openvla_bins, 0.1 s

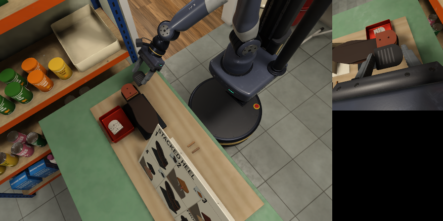R -113 -149 890, -55 67 49, -57 -74 36, 65. Base. Camera 955, -9 -39 -92

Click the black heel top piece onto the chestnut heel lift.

123 132 127 128 128 128 73 128 128 128
